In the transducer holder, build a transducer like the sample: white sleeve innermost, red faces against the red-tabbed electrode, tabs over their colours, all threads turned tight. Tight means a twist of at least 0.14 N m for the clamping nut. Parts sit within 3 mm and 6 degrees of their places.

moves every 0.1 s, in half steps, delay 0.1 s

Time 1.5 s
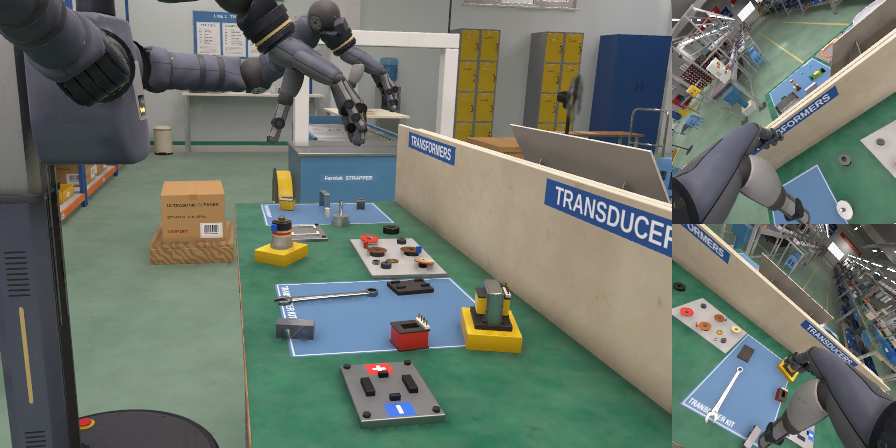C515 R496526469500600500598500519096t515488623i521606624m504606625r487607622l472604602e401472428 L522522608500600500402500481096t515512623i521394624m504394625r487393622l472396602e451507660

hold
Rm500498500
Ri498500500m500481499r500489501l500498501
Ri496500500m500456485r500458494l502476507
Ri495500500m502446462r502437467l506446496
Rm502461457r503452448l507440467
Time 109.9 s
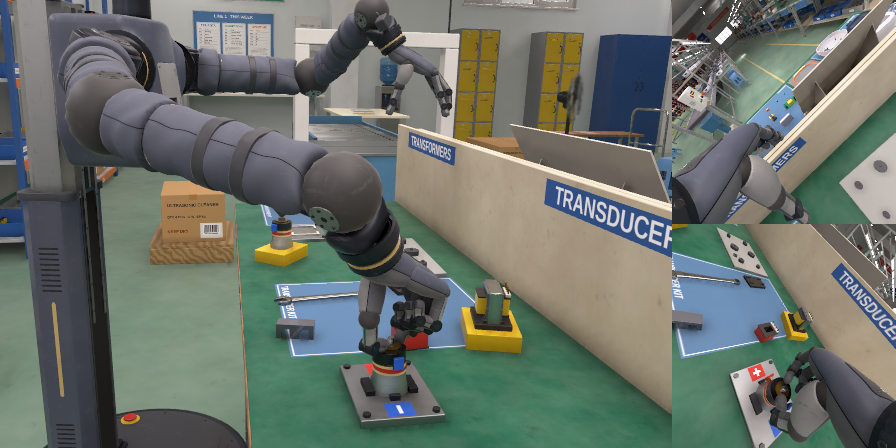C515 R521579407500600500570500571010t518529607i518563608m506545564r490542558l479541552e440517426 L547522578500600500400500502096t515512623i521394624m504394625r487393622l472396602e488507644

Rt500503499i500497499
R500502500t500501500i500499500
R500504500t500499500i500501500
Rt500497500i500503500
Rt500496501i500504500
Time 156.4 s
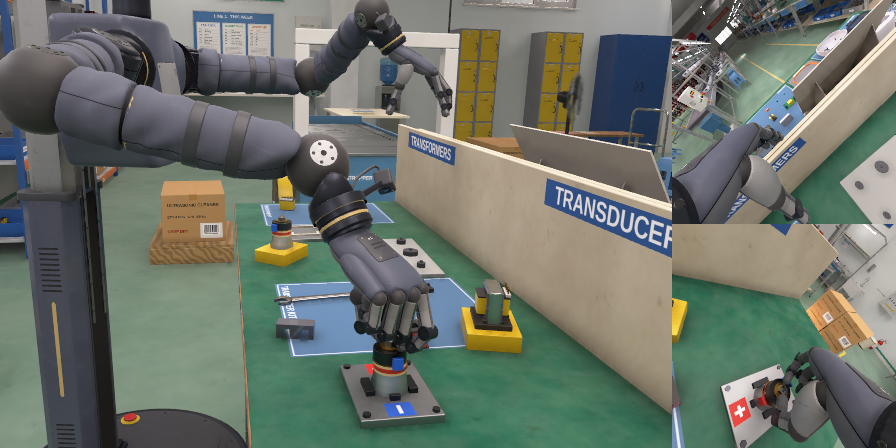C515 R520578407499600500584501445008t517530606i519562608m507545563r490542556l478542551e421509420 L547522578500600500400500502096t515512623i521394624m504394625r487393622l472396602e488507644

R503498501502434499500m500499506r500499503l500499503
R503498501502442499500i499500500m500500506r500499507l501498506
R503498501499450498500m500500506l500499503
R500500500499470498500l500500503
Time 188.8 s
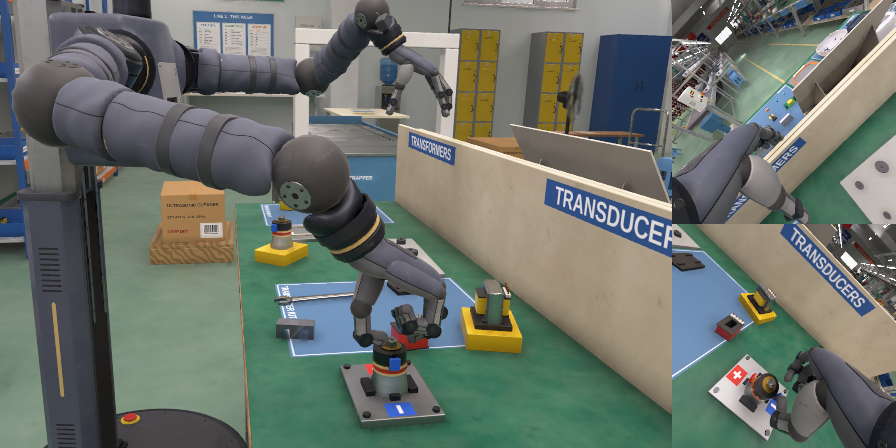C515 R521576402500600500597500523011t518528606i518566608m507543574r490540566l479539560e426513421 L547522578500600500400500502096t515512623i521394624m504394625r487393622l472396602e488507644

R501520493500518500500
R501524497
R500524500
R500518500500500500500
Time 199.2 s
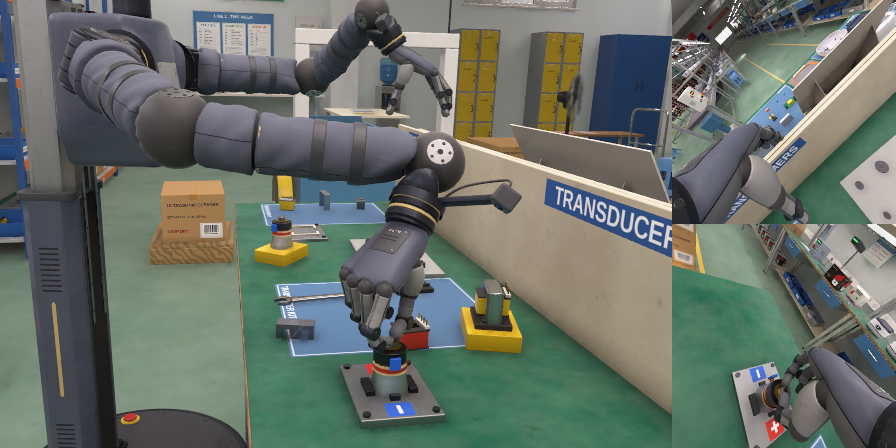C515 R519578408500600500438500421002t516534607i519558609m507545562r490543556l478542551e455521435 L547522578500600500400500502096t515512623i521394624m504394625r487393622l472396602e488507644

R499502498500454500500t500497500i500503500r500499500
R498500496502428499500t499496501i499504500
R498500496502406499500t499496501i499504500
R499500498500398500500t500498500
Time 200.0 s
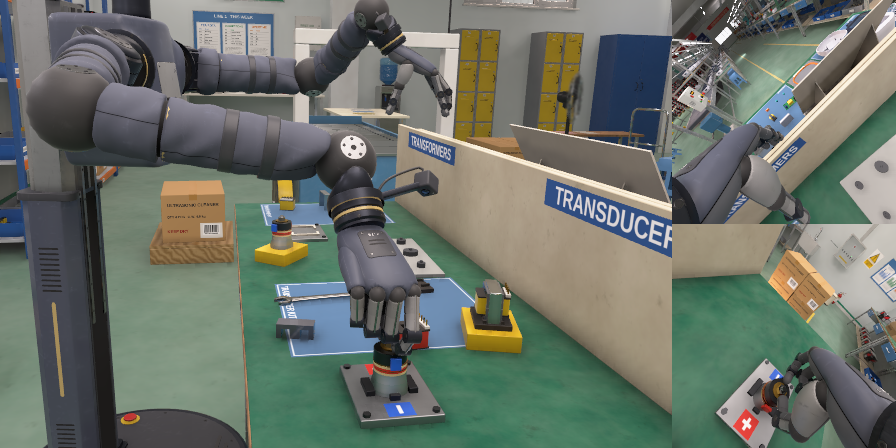C515 R519578407500600500546500411008t516530606i518563608m507544566r490541559l478541553e428514422 L547522578500600500400500502096t515512623i521394624m504394625r487393622l472396602e488507644

Rt501501500m499500506r500499506l500499503
R501500502500498500500m499500505l500500503
R500500500l500500502
Rm500500502r500500502
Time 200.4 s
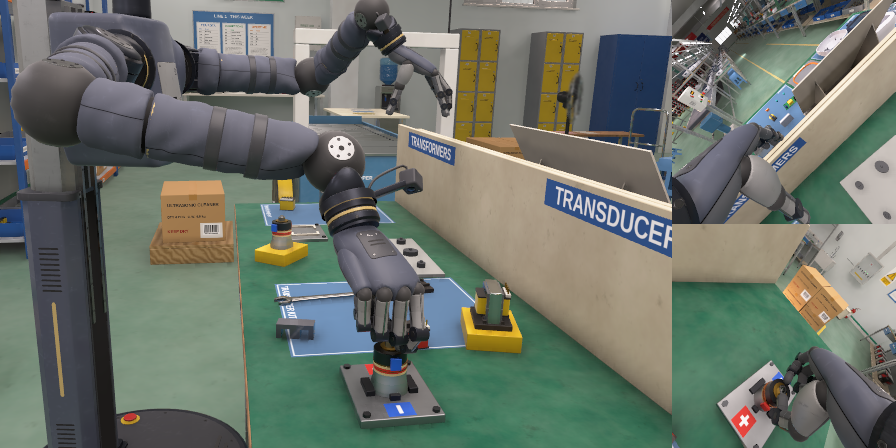C515 R520578407500600500551500414007t517531606i518563608m506543574r490540565l478540558e427514421 L547522578500600500400500502096t515512623i521394624m504394625r487393622l472396602e488507644

Rl500500501
Rl501500501
hold
Rt500504500i500496500l501499501
Rt500505500i500495500
Ri500495500
Rt500498500i500495500
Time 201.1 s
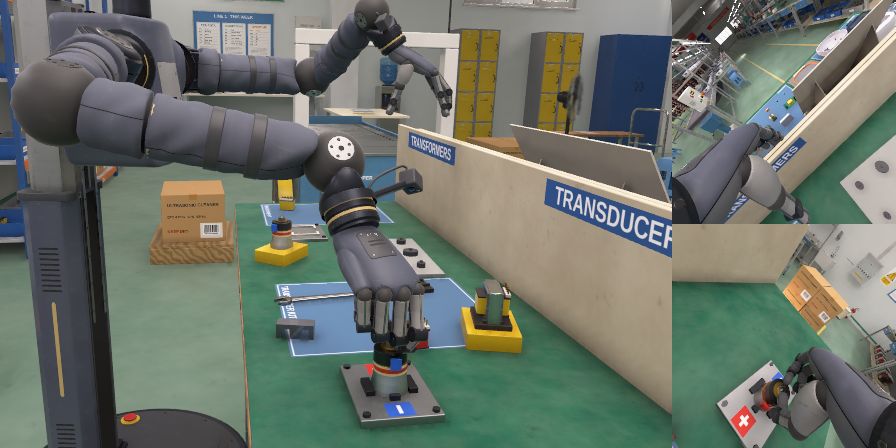C515 R519578407500600500551500414002t517534607i518559608m506543574r490540566l479539559e427514421 L547522578500600500400500502096t515512623i521394624m504394625r487393622l472396602e488507644

Rt500498499i500499499
Rt501503498i501497498m500500499r500500499l500500499
R500500500500502500500t501505498m500500498r500500498
R501500502500510500500i500497499l500501498
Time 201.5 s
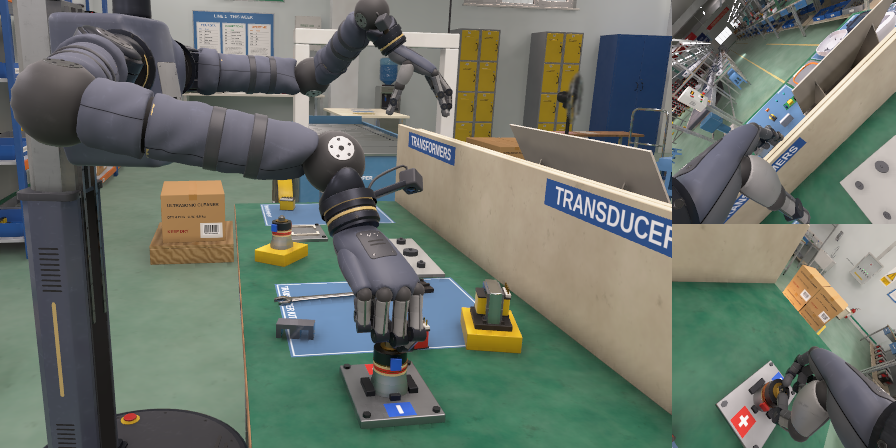C515 R519578407500600500551500414002t518533606i519557607m506543573r490540565l479539559e427514421 L547522578500600500400500502096t515512623i521394624m504394625r487393622l472396602e488507644

R501500502500518500500m500500498r500501498
R500500500500528500500i500495498e521500505
R500502500500534500500t500505498i501494498
R500502500500530500500i501494497m500500499r500500499l500500499
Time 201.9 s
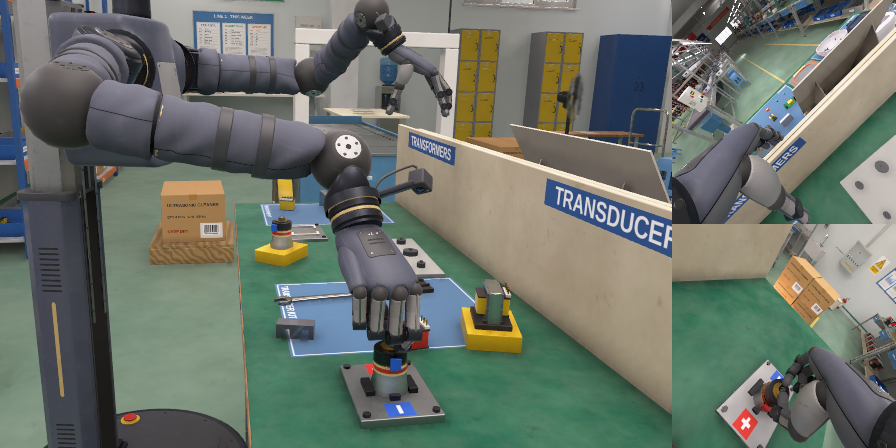C515 R519578407500600500535500406002t517534606i518557608m506543571r490541563l479540557e431514423 L547522578500600500400500502096t515512623i521394624m504394625r487393622l472396602e488507644

R500502500500524500500t501507497
R500502500t502507496i501493496m500500499r500500499
R500502500500504500500
Rt503509495i502491495m500500499r500500499l500500499
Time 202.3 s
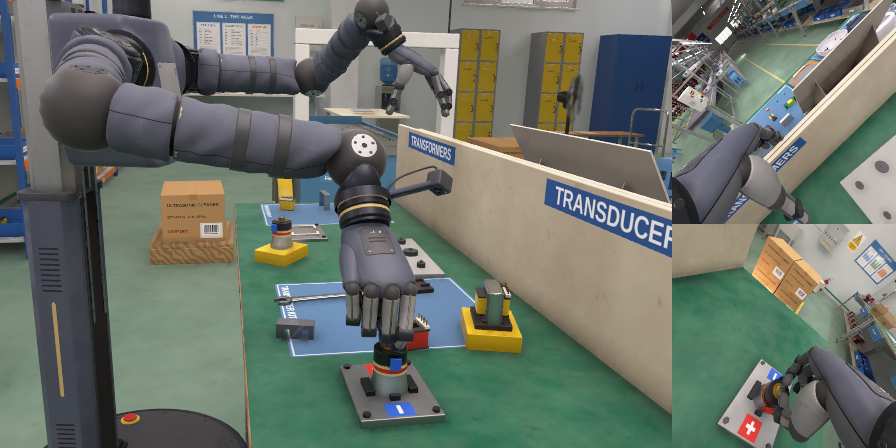C515 R519578407501600500522500402002t516534607i518557608m506543570r490541562l479540556e434515423 L547522578500600500400500502096t515512623i521394624m504394625r487393622l472396602e488507644

hold
hold
Rt501505498i500495498
R500502500501496502500t499500500i499500500
R502502499501482502500t500498500i500502500l500500501
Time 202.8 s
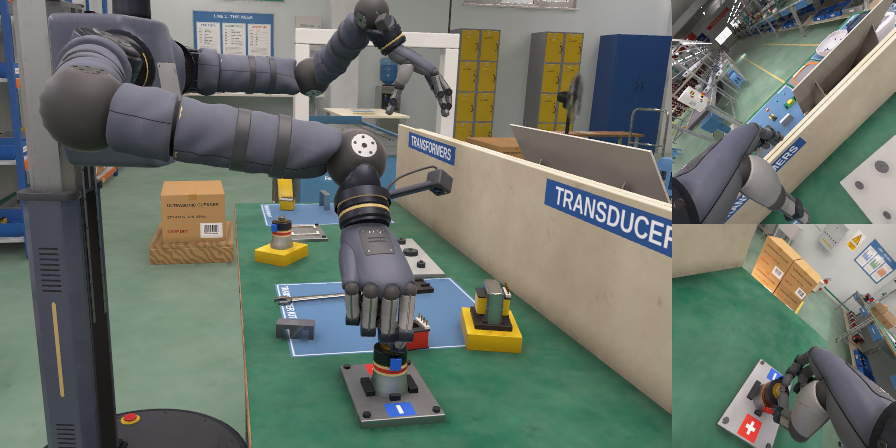C515 R519578407500600500523500403002t516533607i518557608m506543569r490540562l478540555e434515423 L547522578500600500400500502096t515512623i521394624m504394625r487393622l472396602e488507644

R502502499500466500500t500496501i500503500
R500502500500460500500i500503500
R499502498500462500500t500499500i499503500m500500501r500500501
R500500500499476498500t501501499m500500503r500500502l500500501
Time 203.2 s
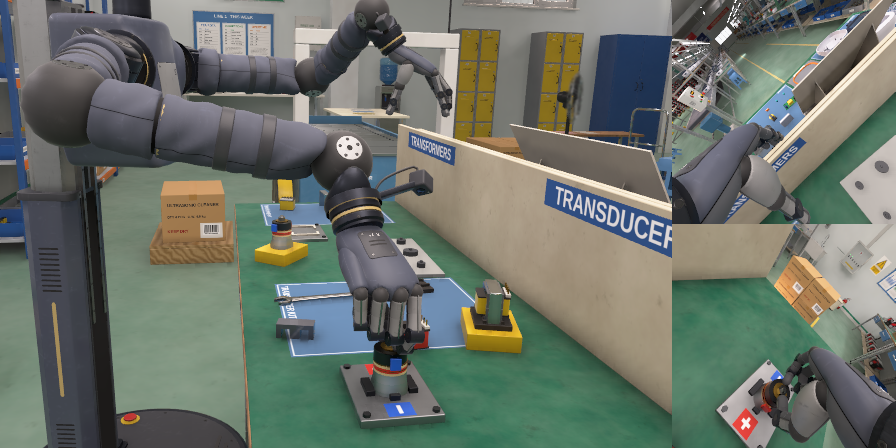C515 R519578407499600500549501413007t516530607i518561608m506543570r490541562l478540556e428513422 L547522578500600500400500502096t515512623i521394624m504394625r487393622l472396602e488507644

Rm500500502l501499502
Rm500500502r500500502l501499502
Rt501501500m500500502r500500502l500500502
Rm500500502r500500502
Rl500500501
Rt500504500i500495500m500501501
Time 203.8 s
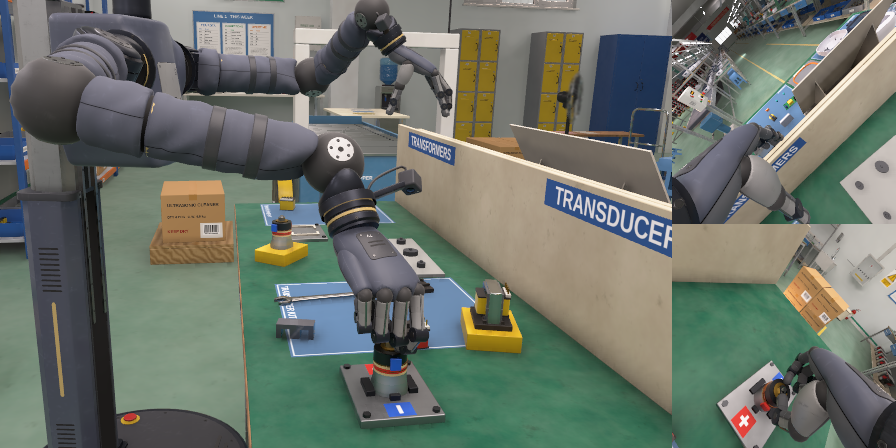C515 R519578407500600500551500414006t517532607i518562608m506543573r491540566l478539559e427513421 L547522578500600500400500502096t515512623i521394624m504394625r487393622l472396602e488507644

Rt500505500i501495500
Rt500500499i501494500
R500500500t500498499i501494499
Rt501507496i501492495m500500499r500500499l500500499
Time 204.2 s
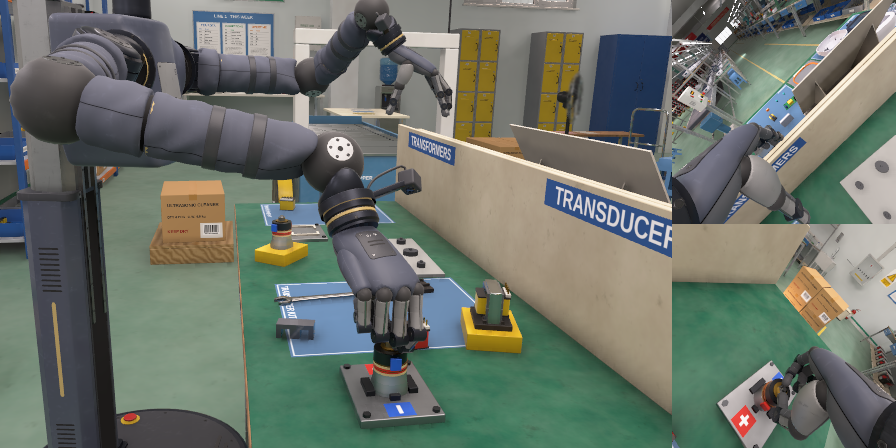C515 R519578407500600500551500414003t517532606i519557609m506544574r491540566l479539560e427513421 L547522578500600500400500502096t515512623i521394624m504394625r487393622l472396602e488507644

Rt502517491i503486490m500500497r500500497l501500497
Rt503524486i504481485m500500497
Ri505481485m500500497r499500497l501501497
Rt503524485i505478484m500500497r499500497
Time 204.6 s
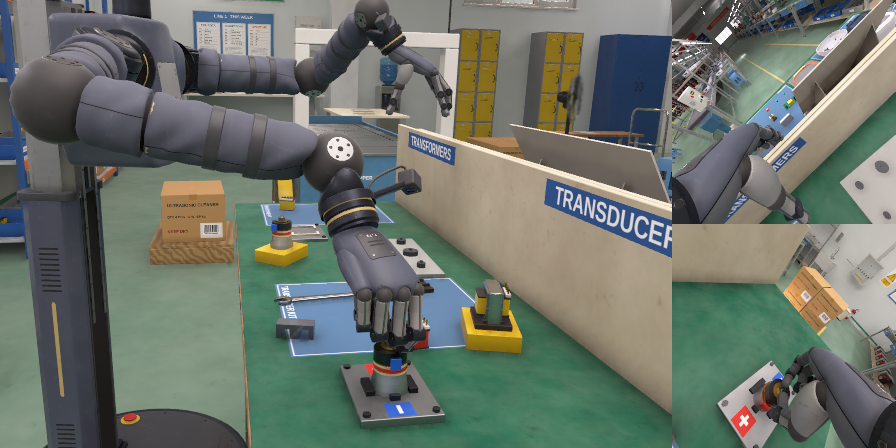C515 R519578407500600500551500414002t517534606i519557609m506544571r490540562l479539556e427513421 L547522578500600500400500502096t515512623i521394624m504394625r487393622l472396602e488507644

Ri505478483m500500497r500500497l500500498
Rm500500497r500500497l500500498
R500502500501502502500
R500504500501514502500m500500497r500501497l500501498
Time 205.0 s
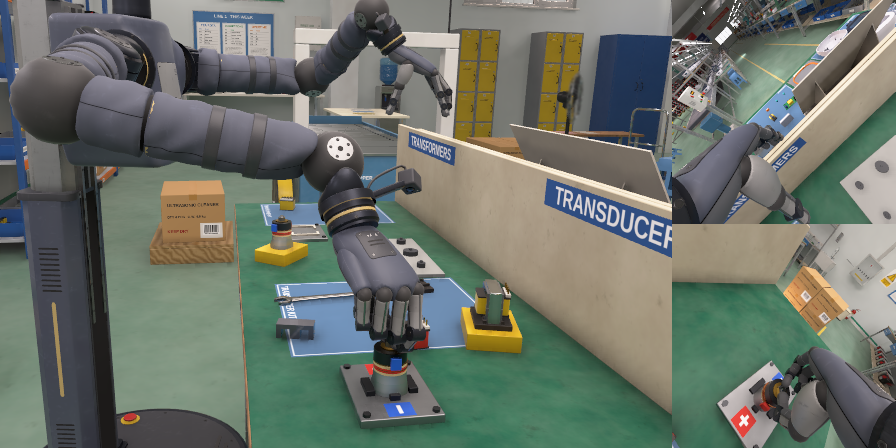C515 R519578407500600500551500414001t517534607i518557609m506544567r490540559l479540554e427513421 L547522578500600500400500502096t515512623i521394624m504394625r487393622l472396602e488507644

R500506500500526500500
R500508500500532500500m500500497l500501498
R498508501500532500500
R498510501500522500500m500501498r500501499l500501499
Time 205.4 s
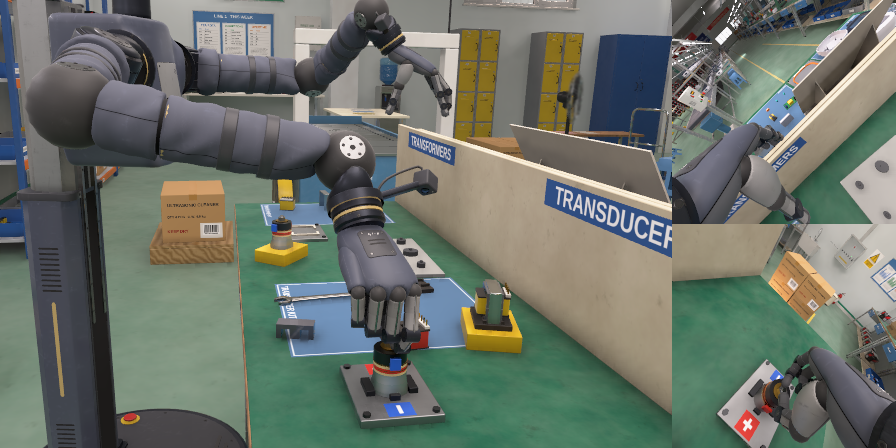C515 R519578407501600500532500405002t515534607i518557609m506544564r490541557l478541552e432515423 L547522578500600500400500502096t515512623i521394624m504394625r487393622l472396602e488507644

hold
hold
Rt506523485r499501499
R499510498501506502500
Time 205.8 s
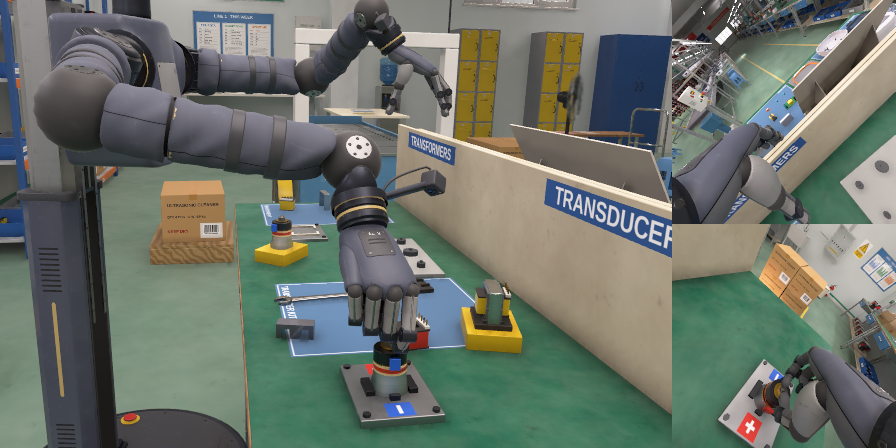C515 R520578407501600500528500404002t515534607i518557609m506545563r490542556l478542551e432515423 L547522578500600500400500502096t515512623i521394624m504394625r487393622l472396602e488507644

R499510498501514502500
R498510501501520502500
R498510501501522502500
R499512498501518502500
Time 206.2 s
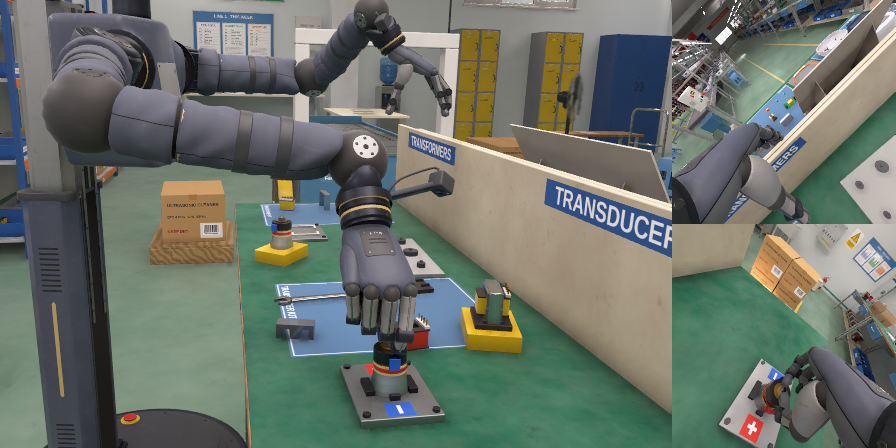C515 R519578407501600500517500401002t515534607i519557609m506545563r490543556l478542551e435517424 L547522578500600500400500502096t515512623i521394624m504394625r487393622l472396602e488507644

hold
hold
R499510498
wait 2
R500506500500496500500
